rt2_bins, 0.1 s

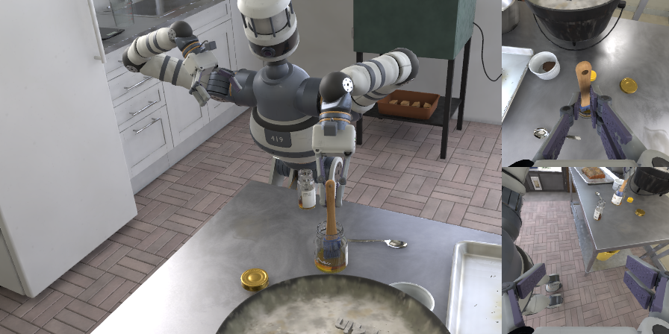R 250 -70 189, 23 70 -68, 97 -22 10, 120. L 583 402 162, 61 20 -77, 30 -95 -1, 15. Camera 1453 791 778, -73 -48 -49, -50 86 -9

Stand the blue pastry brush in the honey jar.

0 128 128 128 128 128 128 0 128 128 128 128 128 128 161
